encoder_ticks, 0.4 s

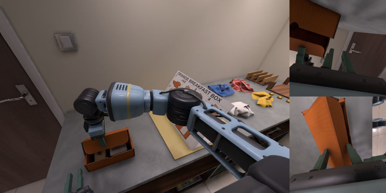R joints 103 2 -87 74 84 -91 -17, 498 50 965, 0 -1 -100, -100 2 0, 52. L joints 33 39 -72 132 -57 -85 88, 402 162 922, 99 10 -13, -11 99 -10, 24. Torso joints 464. Base. Head -19 35. Camera 159 -29 1399, 77 -27 -58, -33 -94 0
3224,2066,1054,2888,2999,1011,1854,52,2425,2491,1233,3545,1402,1086,3048,24,464,0,0,2048,1830,2449

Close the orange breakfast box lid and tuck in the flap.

3233,2088,1013,2981,2937,1056,1932,50,2427,2491,1235,3549,1403,1085,3044,24,463,0,0,2048,1831,2449
